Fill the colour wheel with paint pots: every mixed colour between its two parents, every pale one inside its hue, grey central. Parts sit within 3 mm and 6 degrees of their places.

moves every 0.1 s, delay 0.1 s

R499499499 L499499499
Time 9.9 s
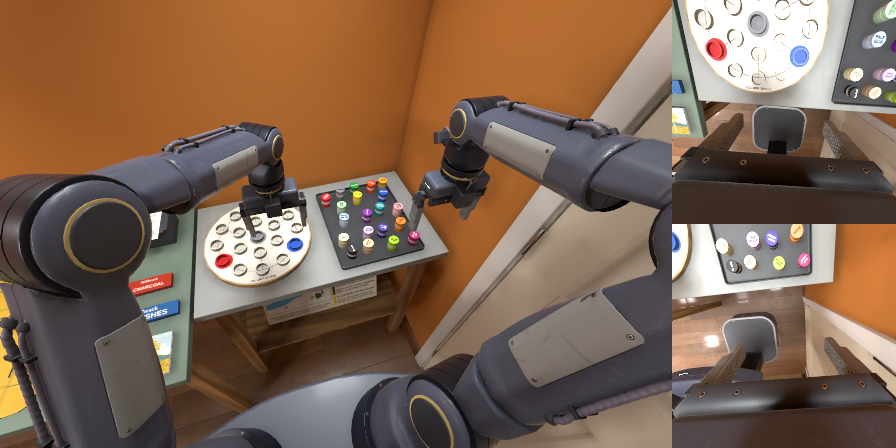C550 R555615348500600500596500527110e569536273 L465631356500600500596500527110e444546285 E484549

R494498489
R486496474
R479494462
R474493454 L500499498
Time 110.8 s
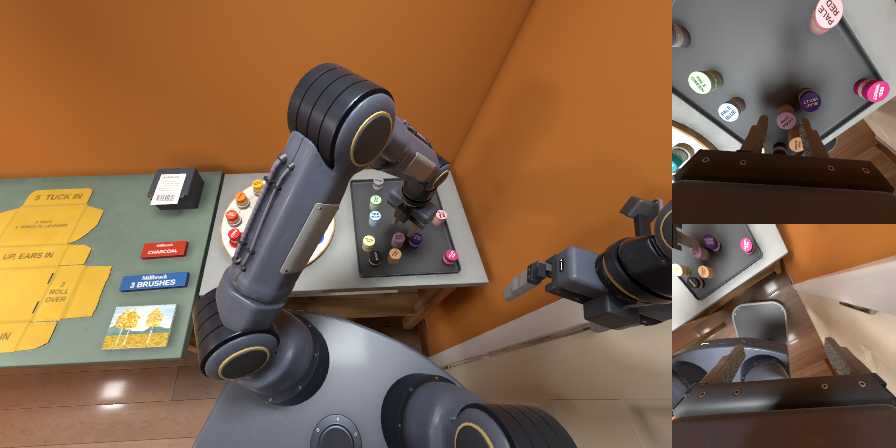C558 R580608276500600500593500462110e578539199 L549665345500600500567501426044e505553311 E522558

L517509494500501500500
L507506497
hold
hold
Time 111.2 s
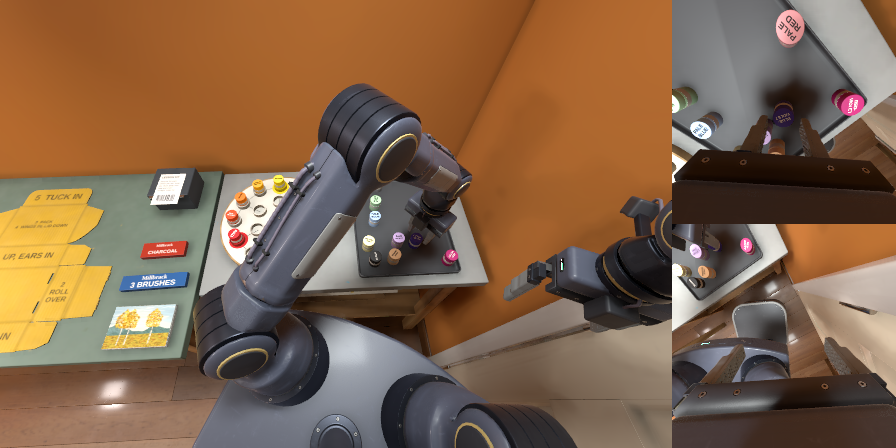C558 R580608276500600500593500462110e578539199 L556668343499600500566501425044e509556311 E522558

hold
hold
hold
L497499500
hold
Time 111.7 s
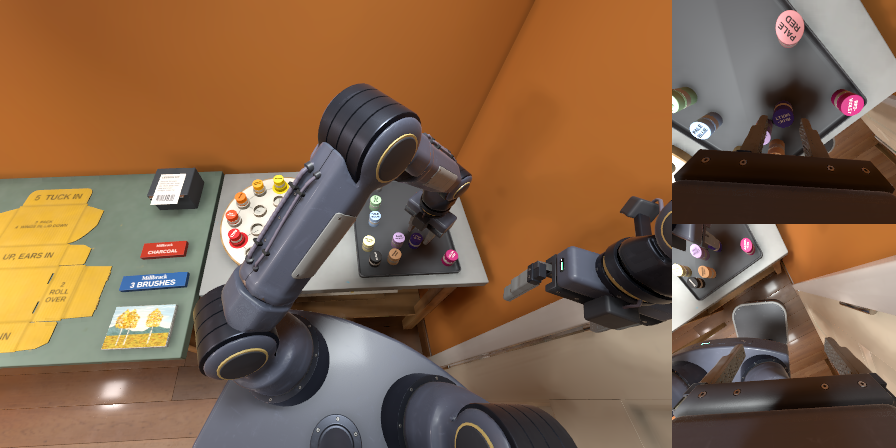C558 R580608276500600500593500462110e578539199 L556668343500600500566500425044e508556311 E522558

hold
L499500500
hold
L499500500
L499505500
L499512500
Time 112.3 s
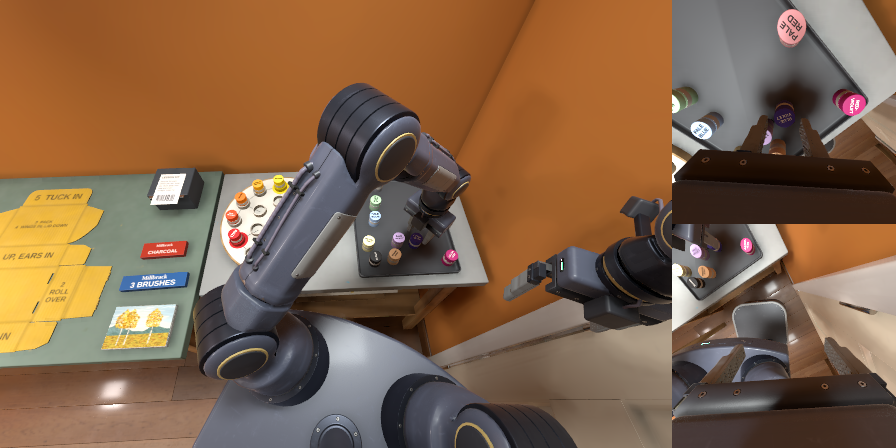C558 R580608276500600500593500462110e578539199 L555668343500600500566500425044e509556311 E522558

L500519499
L500520499500500499479
L499515499
L499507500
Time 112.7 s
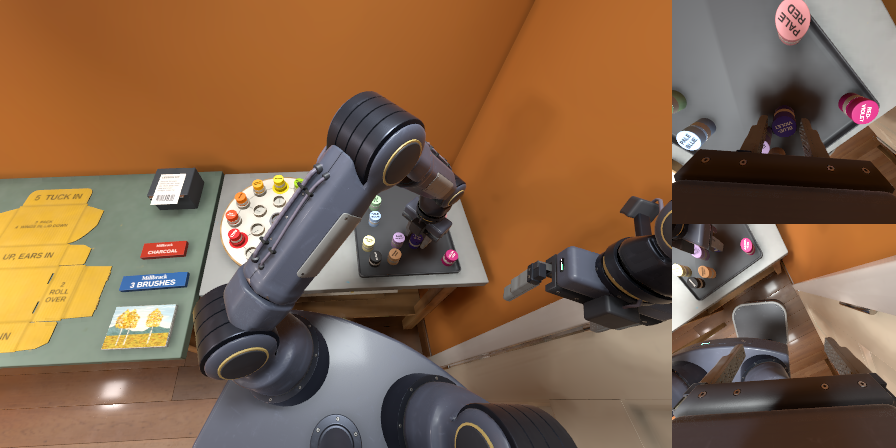C558 R580608276500600500593500462110e578539199 L556677343500600500566500425044e511560314 E522558

L499502500
hold
L499500499500500500490
L499500499500500500490
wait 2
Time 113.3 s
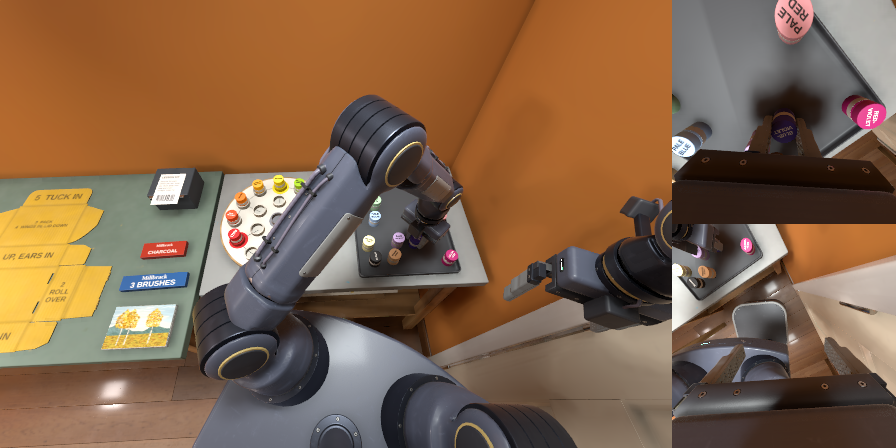C558 R580608276500600500593500462110e578539199 L556678343500600500566500425031e512561314 E522558

L499488499
L497474499
L491462499500499500500
L482460498
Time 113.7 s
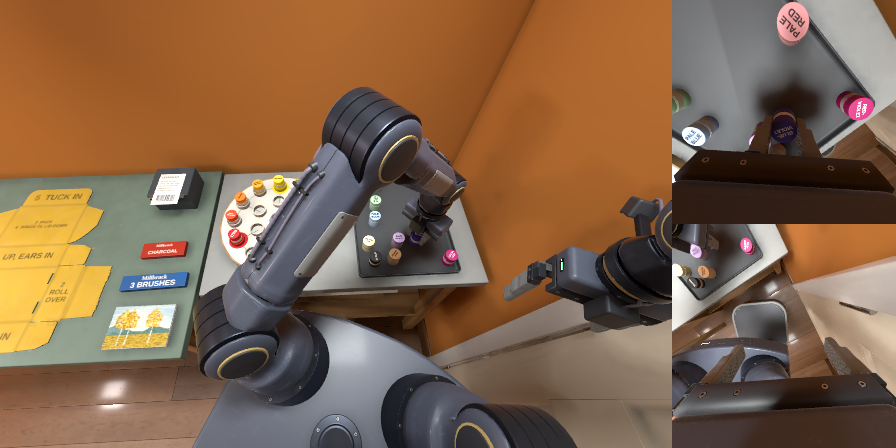C558 R580608276500600500593500462110e578539199 L554668343500600500567500426031e507555311 E522558

L467470496500497500500
L453483495500496500500
L446492495500496500500
L445498494500495501500
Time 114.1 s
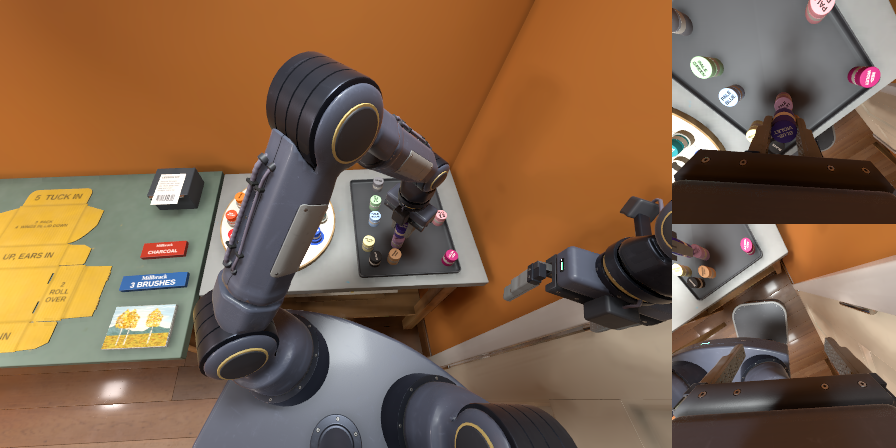C558 R580608276500600500593500462110e578539199 L536659341501600500570500429031e492544308 E522558

L446500494500495501500
L446499494500495500500
L446499494500494500500
L444499494500494500500
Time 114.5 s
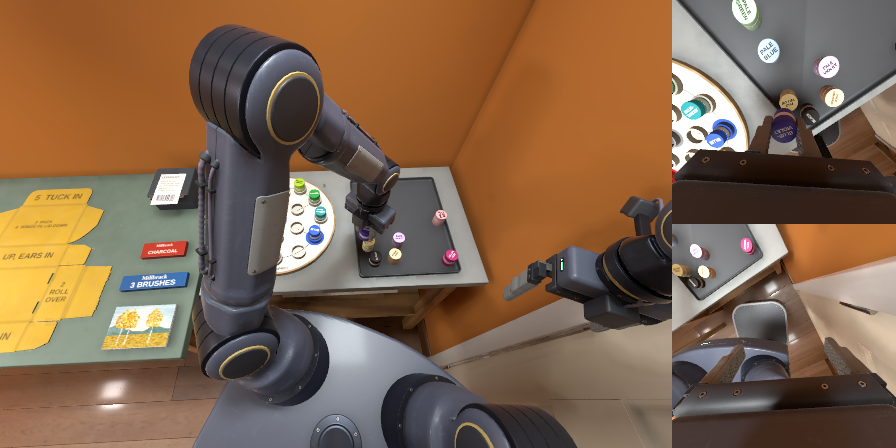C558 R580608277500600500593500462110e578539199 L512659339500600500576500435031e478538306 E522558

L446500494500495501500
L447500494500495501500
L446501494500495500500
L448504494500496500500
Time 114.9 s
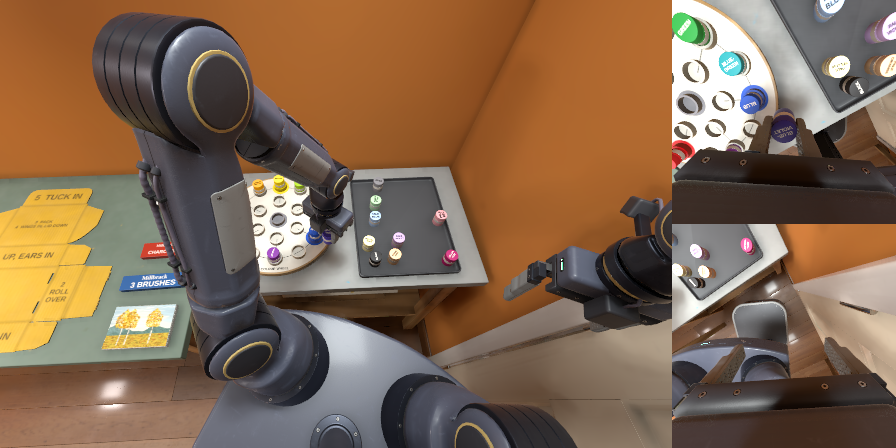C558 R580608277500600500593500462110e579539199 L489659337501600500581500441031e463535303 E522558

L453512494500497501500
L464519496500497501500
L480520498
L492518499
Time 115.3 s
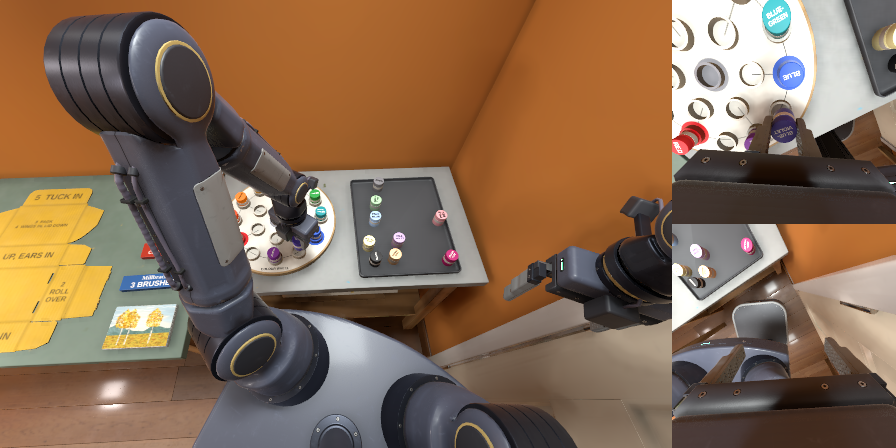C558 R580608277500600500593500462110e579539199 L474667335500600500583500444031e459536307 E522558

L498510500
L500503500
L500500499
hold
hold
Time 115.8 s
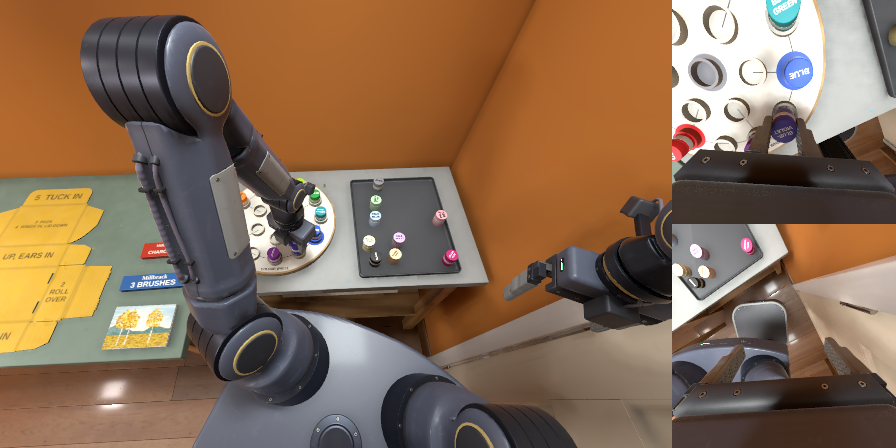C558 R580608277500600500593500462110e579539199 L473669335500600500583500444031e461538310 E522558

L501500499
L501502499
L501506499
L500509499
L500509500
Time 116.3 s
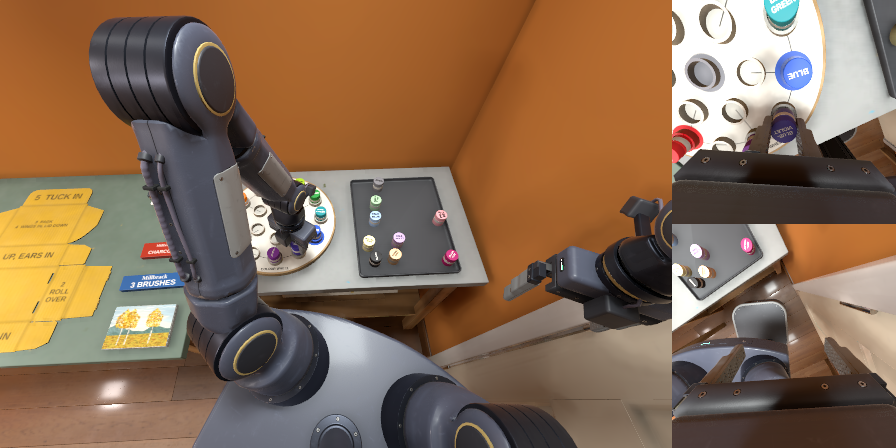C558 R580608277500600500593500462110e579539199 L474671335500600500583500444031e463539312 E522558

L500508500500500499513
L500505499
L499501499500500500500
hold
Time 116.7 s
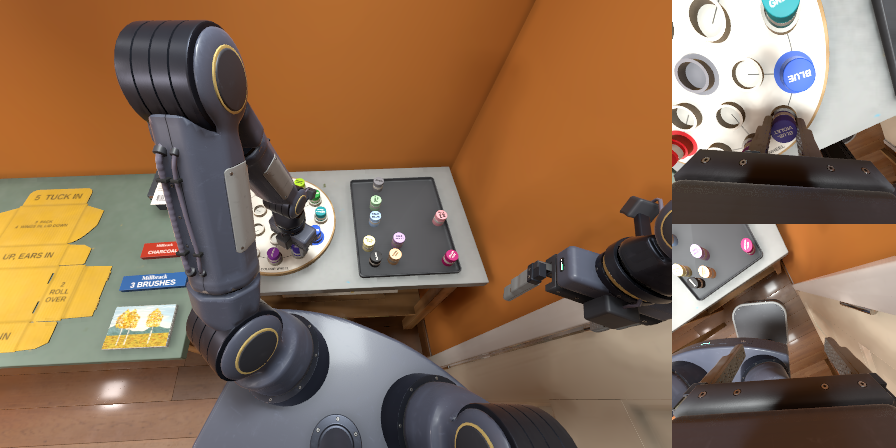C558 R580608277500600500593500462110e579539199 L474674335500600500583500444033e464541315 E522558

hold
hold
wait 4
L501500499
hold
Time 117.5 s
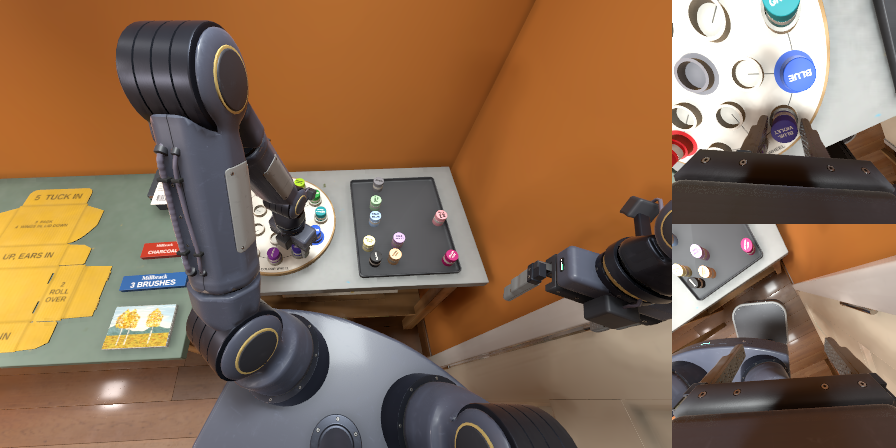C558 R580608277500600500593500462110e579539199 L474674335500600500583500444044e464541315 E522558

hold
hold
L500484499
L503471499
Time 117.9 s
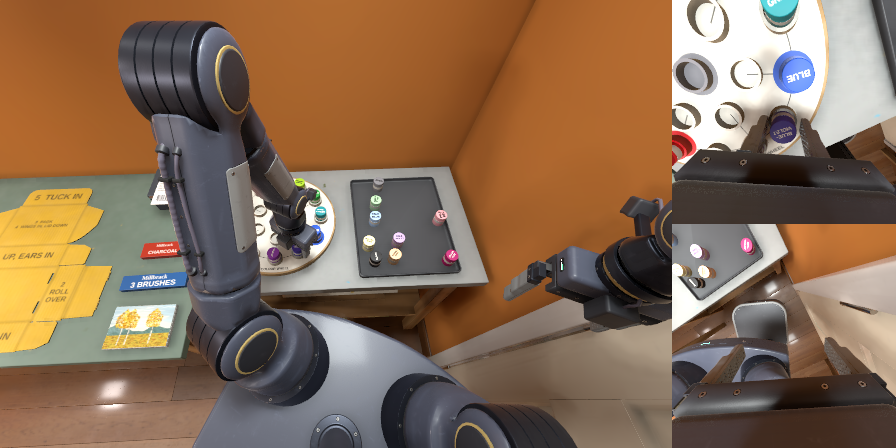C559 R580608276500600500593500462110e579539199 L474672335500600500583500444044e462539312 E522558

L520473498500501500500
L538483497500503500500e518494486
L548492497500504500500e529499494
L551497497500504500500e532503500
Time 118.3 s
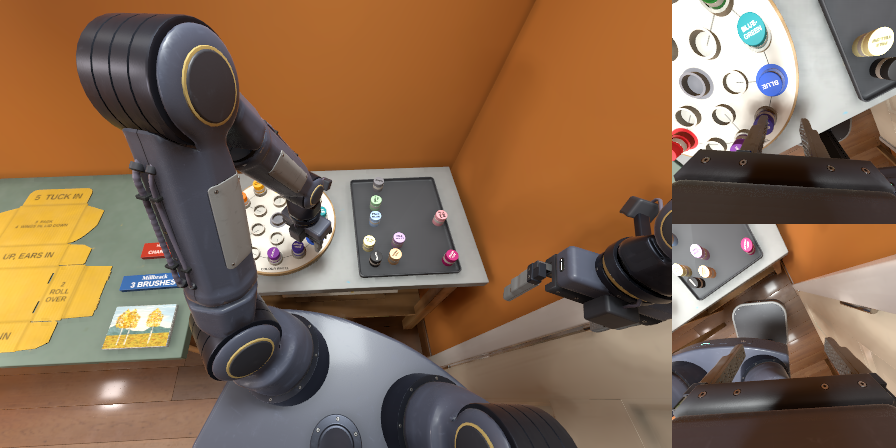C558 R580608277500600500593500462110e579539199 L488664334500600500581500441044e467535305 E522558

L553499497500504500500e533505502
L554500497500504500500e533507501
L552500496500505499500e531508500
L552500496500505499500
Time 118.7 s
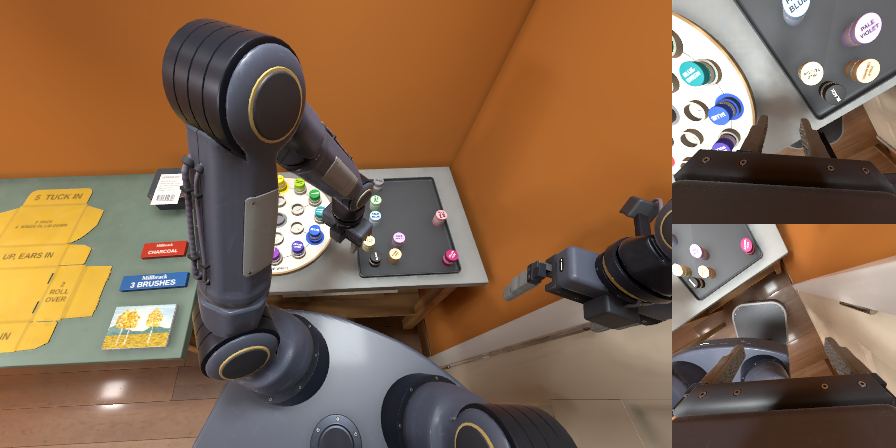C558 R580608277500600500593500462110e578539199 L511663333499600500577501436044e482538305 E522558

L552499497500505499500
L552500497500506500500
L551500497500506500500
L551499497500505499500
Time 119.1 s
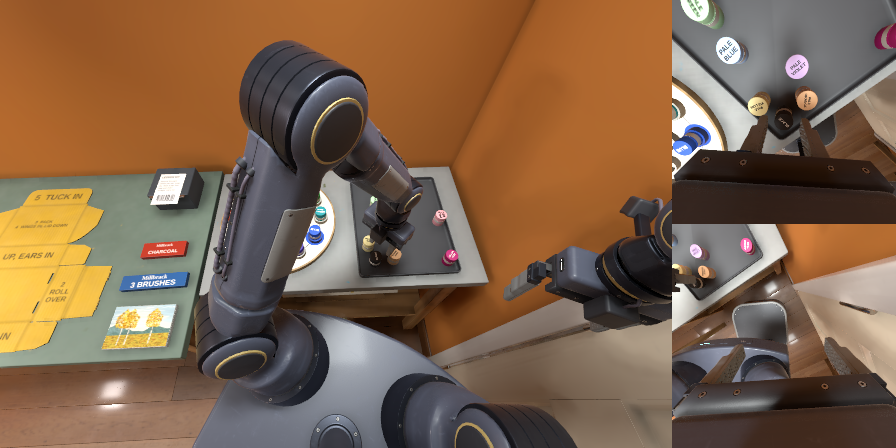C558 R580608277500600500593500462110e578539199 L535664332499600500571501430044e496543304 E522558

L551499497500505499500
L552500497500505499500
L552501497500504500500
L550501497500504500500
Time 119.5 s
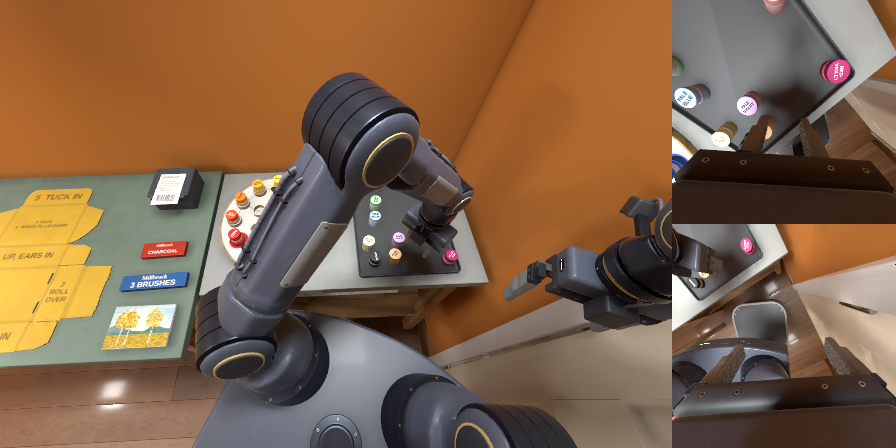C558 R580608277500600500593500462110e578539199 L558664331499600500566500425044e508551304 E522558

L545503497500504499500
L539505498
L527508499500501499500
L516509499
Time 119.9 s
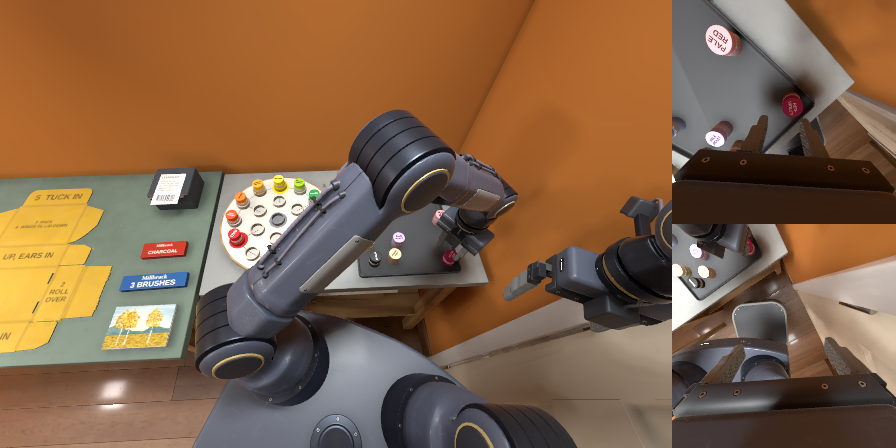C558 R580608277500600500593500462110e578539199 L575667330499600500563500423044e518561304 E522558

L506506499
hold
L499499500
hold
L499500500
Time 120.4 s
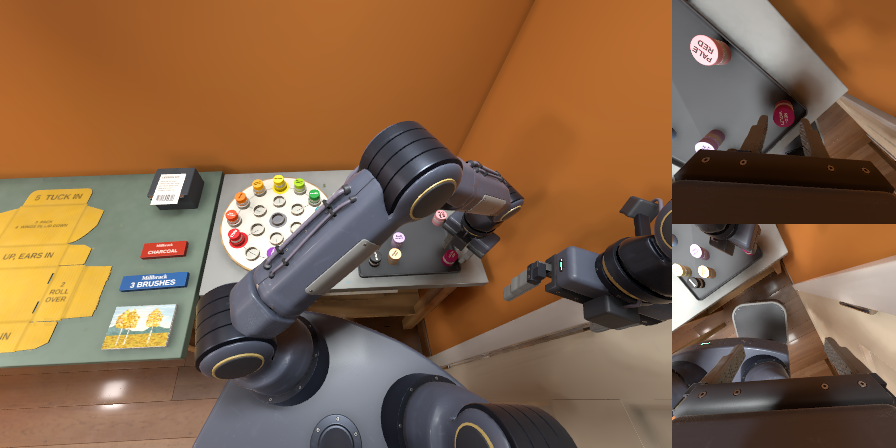C558 R580608277500600500593500462110e578539199 L577668330500600500563500423044e520562304 E522558

L499505500
L499512500
L499518500
L499520499500501500479
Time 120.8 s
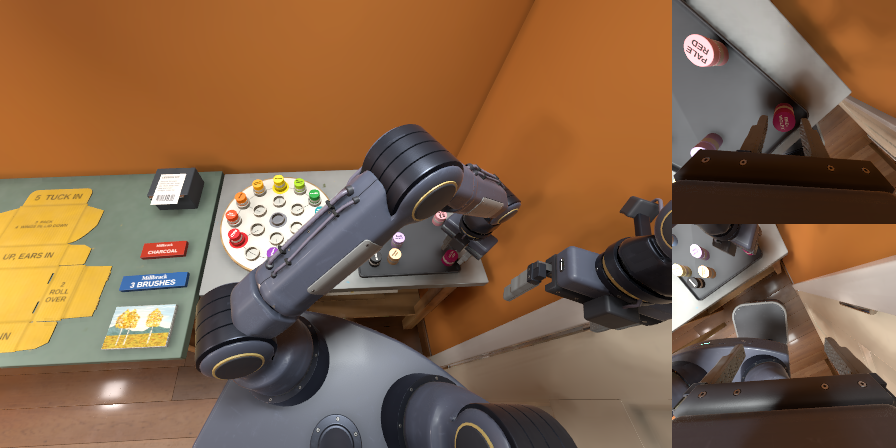C558 R580608277500600500593500462110e578539199 L577673330500600500563500423044e522565305 E522558

L499515499
L499507500
L499502500
hold
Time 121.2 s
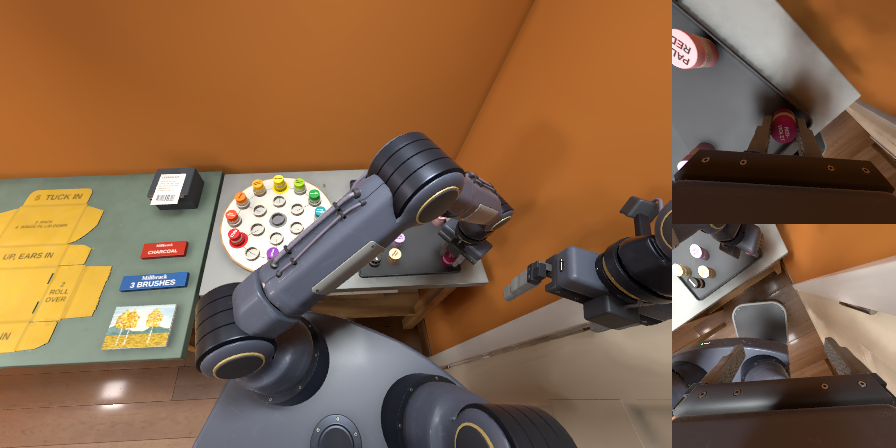C558 R580608277500600500593500462110e578539199 L577678330500600500563500422031e523568305 E522558

L498500499501499500490
L498500499501499500490
L499500499500500500490
hold
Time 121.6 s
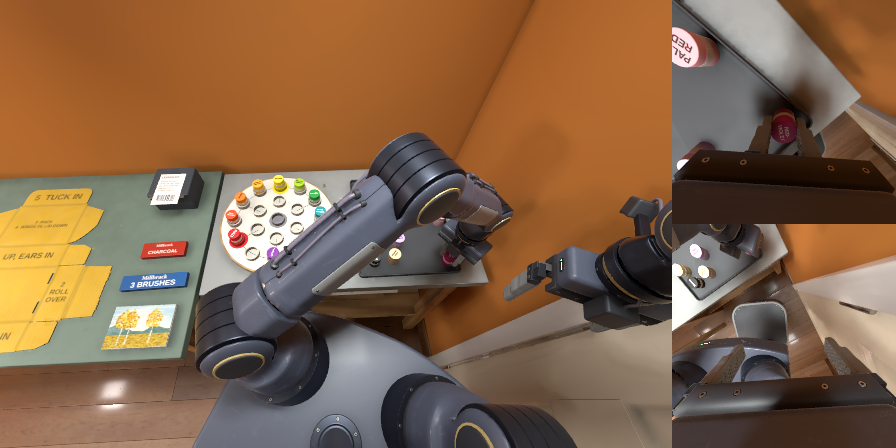C558 R580608277500600500593500462110e578539199 L577677330500600500563500422031e523567305 E522558

hold
L499487499
L497473500
L490461500500499500500
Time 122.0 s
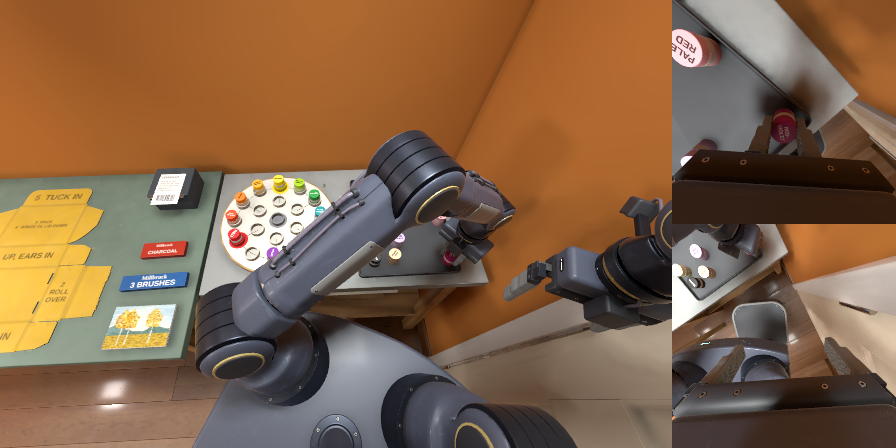C558 R580608276500600500593500462110e578539199 L577672330500600500563500422031e521564304 E522558

L479459500500497500500
L464469500500496500500
L451483501500495500500
L444493502500494500500
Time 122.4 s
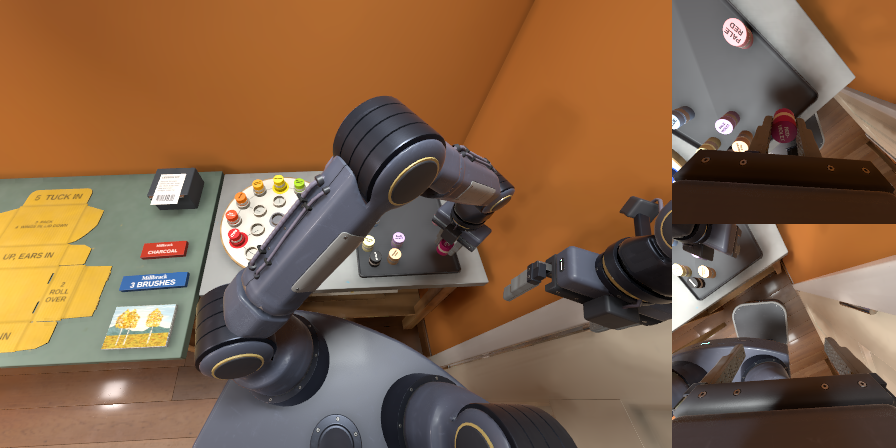C558 R580608277500600500593500462110e578539199 L563659330501600500567500426031e509551302 E522558

L442498501500493501500
L443500501500492501500
L444499501500492500500e471483497
L444499501500492500500
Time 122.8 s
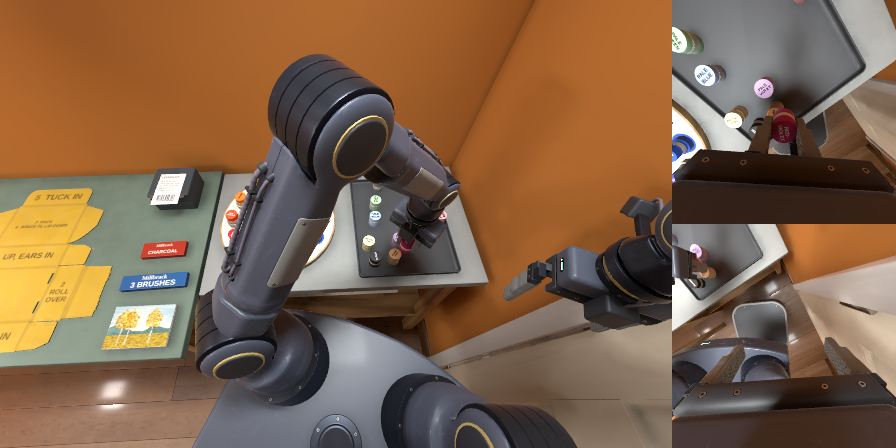C558 R580608277500600500593500462110e578539199 L538659331500600500575500434031e495542302 E522558

L443499500500492500500
L443499501500492501500
L444499501500492501500
L443500501500492500500
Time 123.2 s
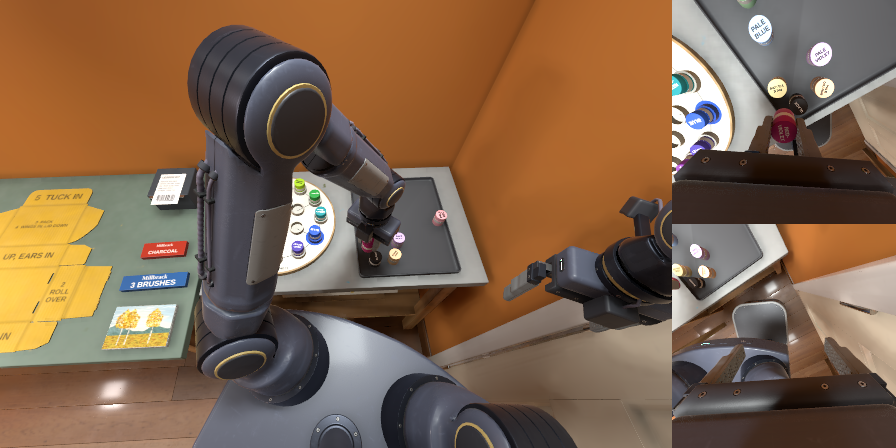C558 R580608277500600500593500462110e578539199 L514659332500600500583500444031e480536301 E522558

L444500501500492500500
L443499501500491501500
L444499501500492501500
L444500501500492500500
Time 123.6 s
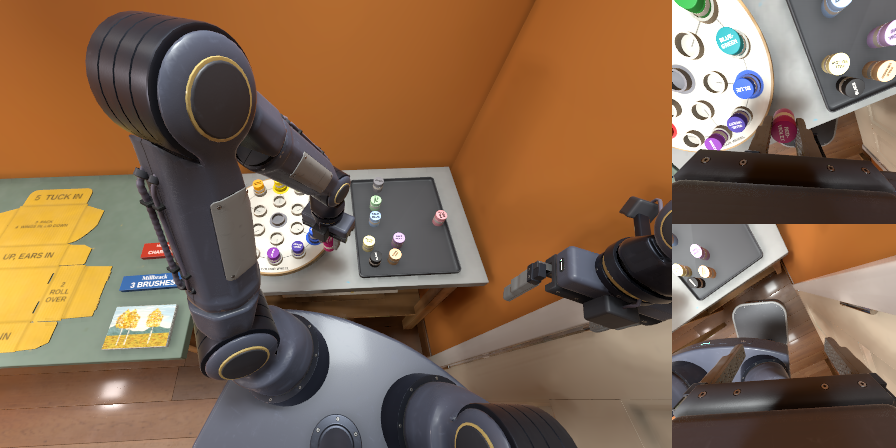C558 R580608277500600500593500462110e579539199 L489659332500600500589500455031e465533300 E522558

L443500501500492500500
L443499501500492501500
L443499502500493501500
L445501502500494501500
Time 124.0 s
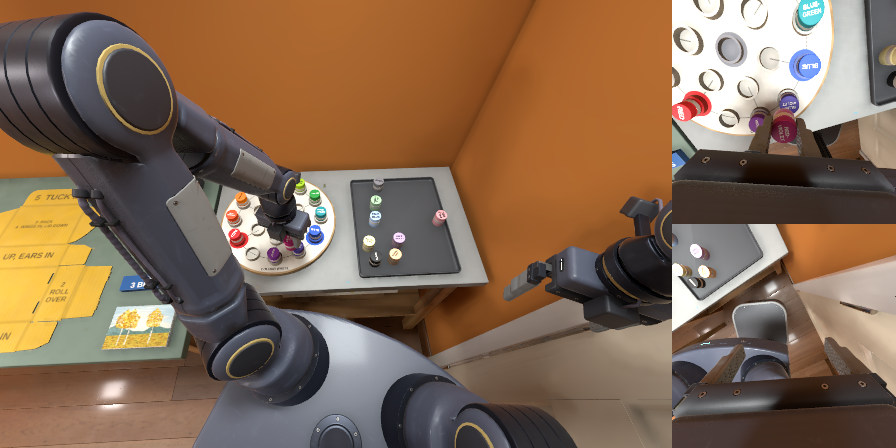C558 R580608277500600500593500462110e579539199 L465659333501600500594499466031e450533296 E522558

L446504501500494501500
L452511502500495501500
L460519502500496501500
L477521501
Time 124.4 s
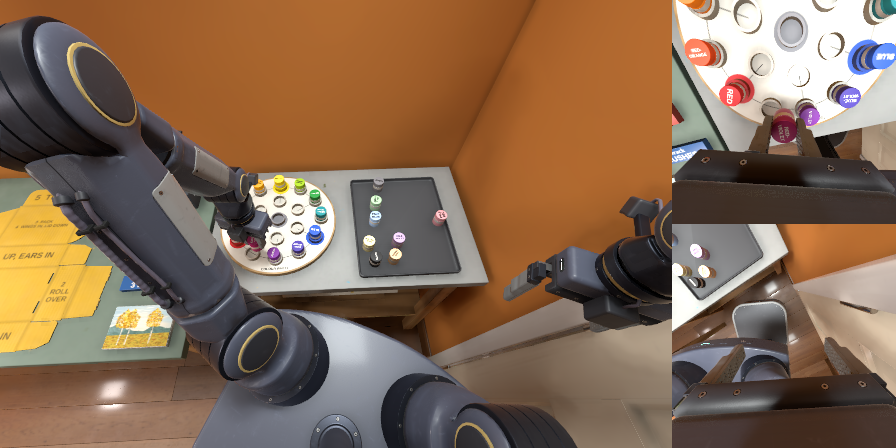C558 R580608277500600500593500462110e579539199 L444664334500600500596500473031e445535299 E522558

L490519500
L498511500
hold
hold
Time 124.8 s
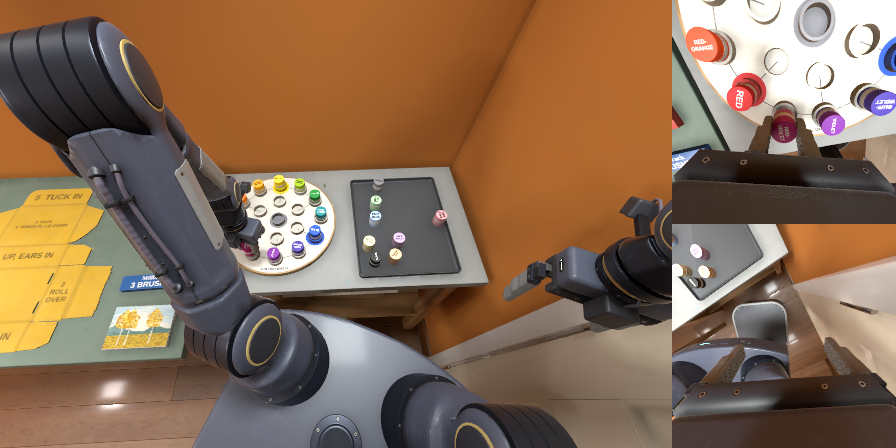C558 R580608277500600500593500462110e579539199 L442669334500600500596500473031e446538306 E522558

hold
hold
L501502500
L501506500
L500510500
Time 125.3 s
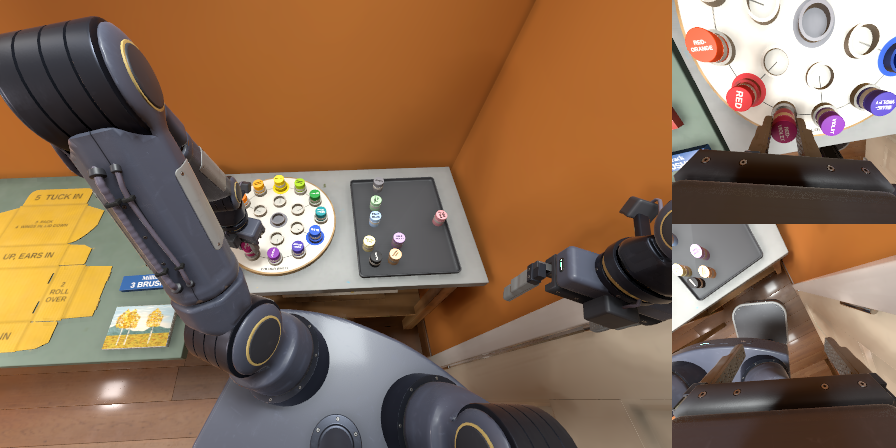C558 R580608277500600500593500462110e579539199 L442670334500600500596500473031e446538308 E522558

L500512499500500500513
L500508499
hold
hold
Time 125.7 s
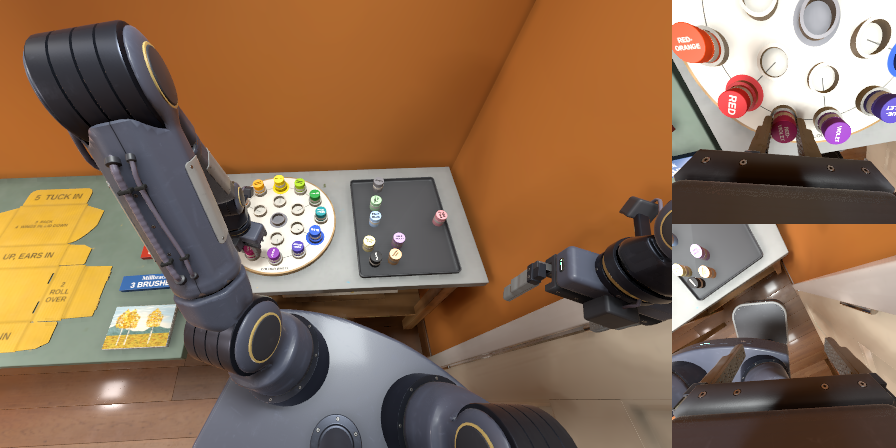C558 R580608277500600500593500462110e579539199 L442674334500600500596500473038e446540312 E522558

hold
hold
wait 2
L500485499
L503472500
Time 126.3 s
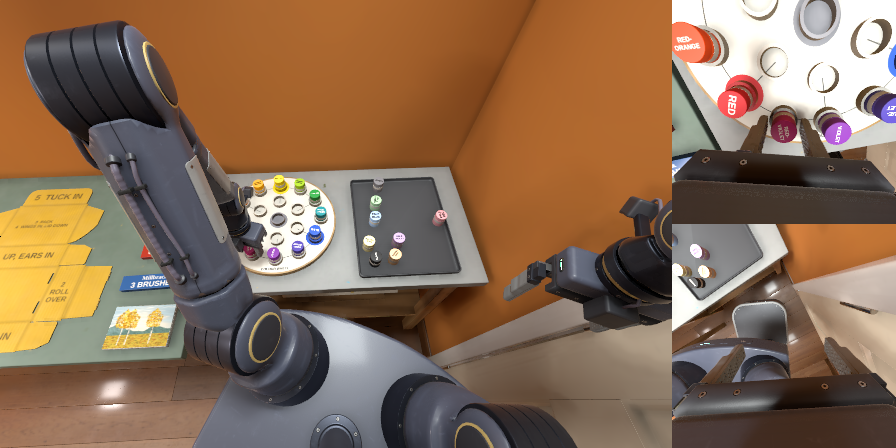C559 R580608276500600500593500462110e579539199 L442672334500600500596500473044e446539309 E522558

L520474503501501500500
L538483508500502500500
L548492510500503500500
L551497510500504500500
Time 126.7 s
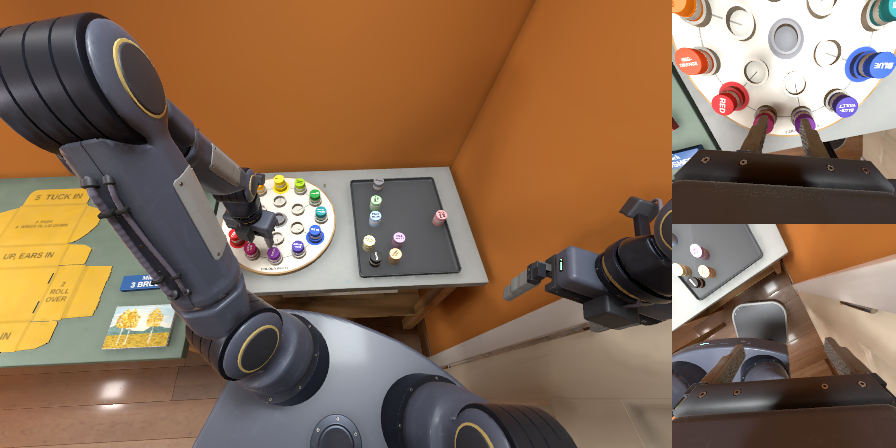C558 R580608277500600500593500462110e579539199 L456664337500600500596501471044e451535302 E522558

L552499510500504499500e533502510
L550500510500504499500e533504509
L551500510500505500500
L551499511500505500500
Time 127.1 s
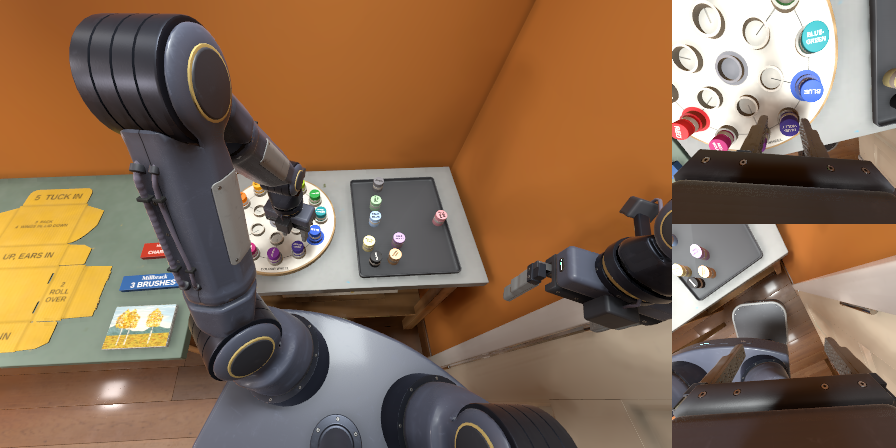C558 R580608277500600500593500462110e579539199 L479663342499600500593501464044e466536306 E522558

L551499511500505499500
L551500510500506499500
L551500510500506499500
L551499510500506499500
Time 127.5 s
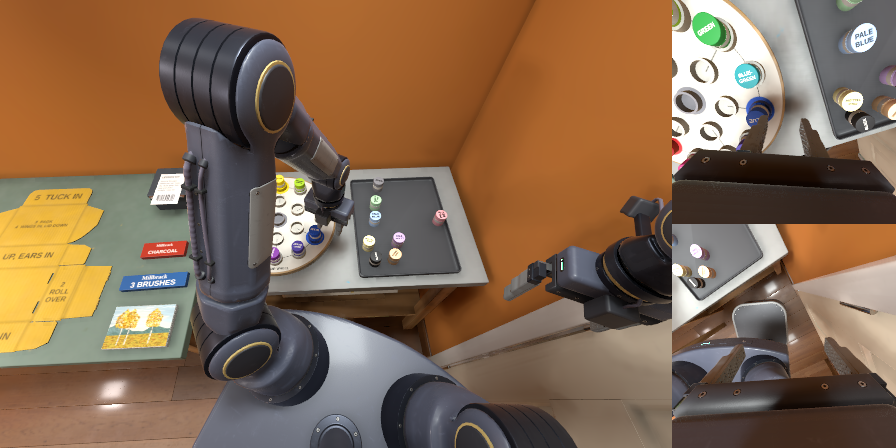C558 R580608277500600500593500462110e579539199 L501663346500600500590500457044e479540309 E522558

L551499510500505499500
L550499510501505500500
L551500511501506500500
L551500511500506499500
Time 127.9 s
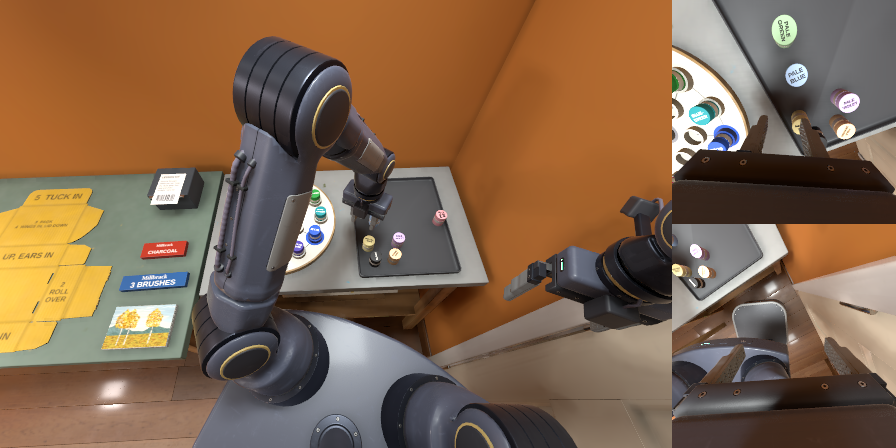C558 R580608277500600500593500462110e578539199 L524663351499600500586501449044e492545311 E522558

L550499511500505499500
L551499510500505499500
L551499510500505500500
L550500510500505500500
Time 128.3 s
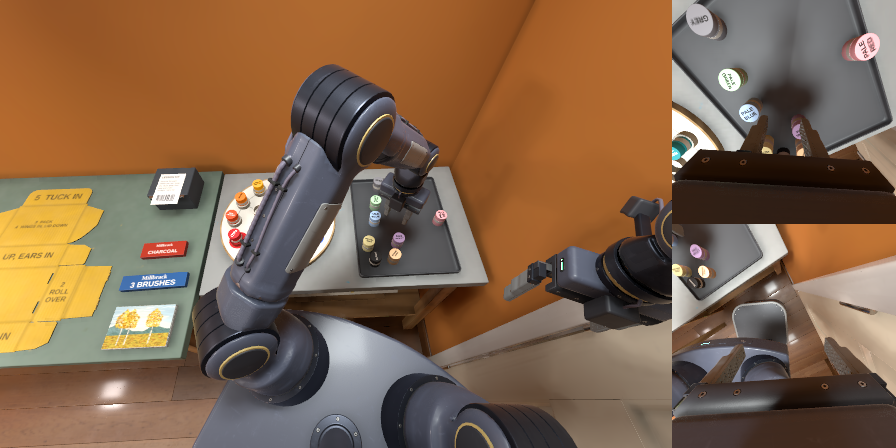C558 R580608276500600500593500462110e578539199 L546663356499600500582500443044e504554313 E522558

L550501510501504499500
L549502511501504499500
L544503510500504499500
L538505508500503499500
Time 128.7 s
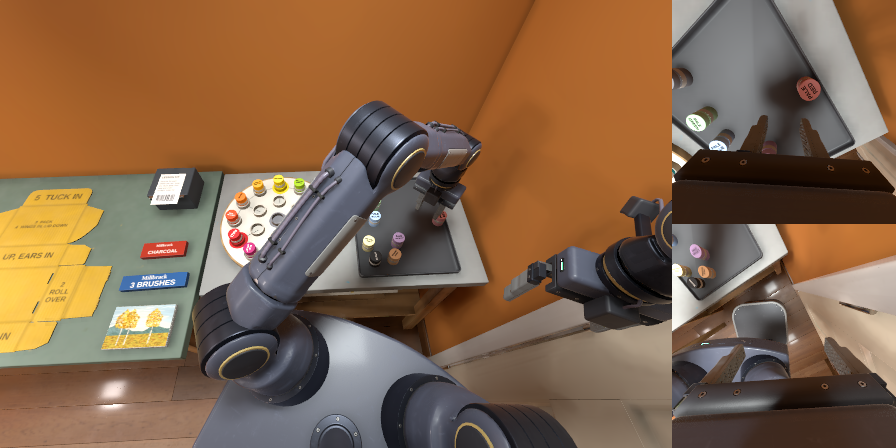C558 R580608276500600500593500462110e578539199 L568665360499600500578500437044e516567316 E522558

L528508506
L516509504
L506505502
L501501500
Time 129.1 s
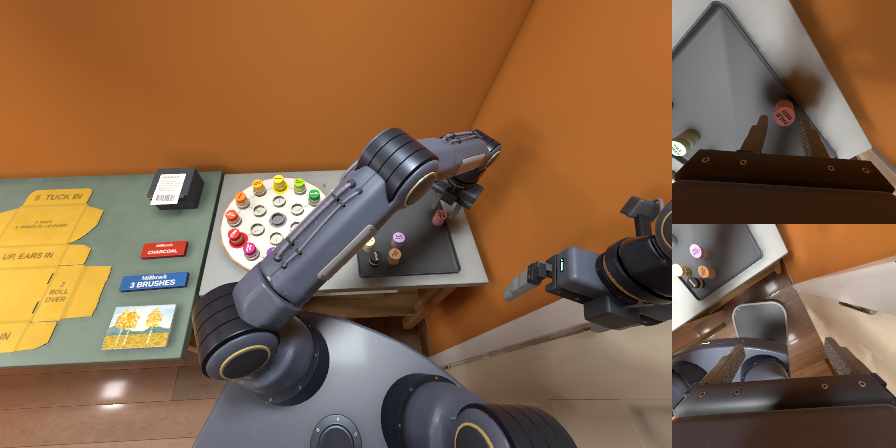C558 R579608276500600500593500462110e578539199 L576668362500600500577500436044e521576317 E522558

hold
hold
L499505500
L499512500
L499518500
